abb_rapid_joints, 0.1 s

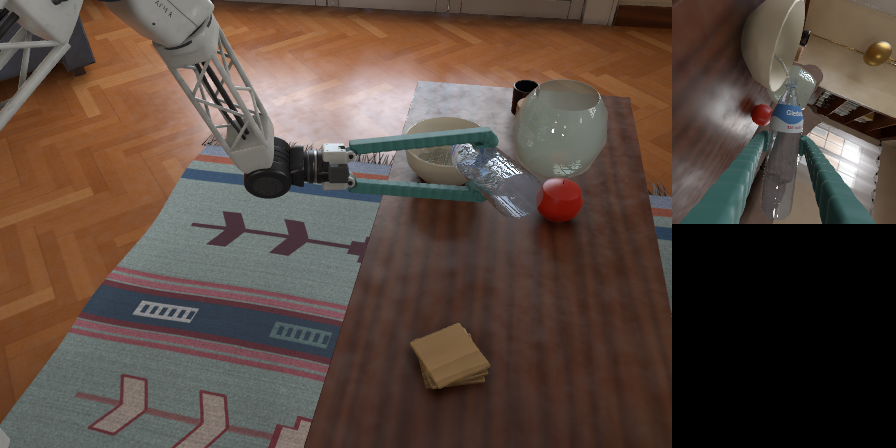R joints -64 58 103 -131 72 -122, 810 884 172, 95 31 -8, -2 31 95, 79. Torso joints 99. Camera 807 -76 878, -22 71 -67, 97 25 -5
MoveAbsJ [-64.3,58.0,102.5,-130.7,71.7,-122.1], vmax, fine, tool0;
g_MoveTo 78.5;
Set_torso [99.4];

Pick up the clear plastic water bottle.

MoveAbsJ [-64.2,57.7,102.4,-131.0,71.5,-124.6], vmax, fine, tool0;
g_MoveTo 69.6;
